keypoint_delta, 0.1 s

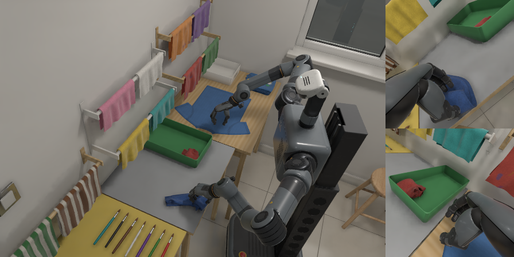R 235 1225 1363, -3 97 -26, -99 1 16, 35, tips 17 21 123, 26 73 125, 6 73 125, -15 73 121. L 129 1291 884, -2 100 2, 87 3 -50, 42, tips 17 -18 123, 26 -76 125, 6 -76 125, -15 -76 121. Base. Camera 1346, 5 68 73, 100 -7 0

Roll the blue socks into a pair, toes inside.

R500500500504500499495500500t500500500i500500500m500499500r500499500 L513500493508499495500501499t500503500i500497500m500498500r500499500 B500500500
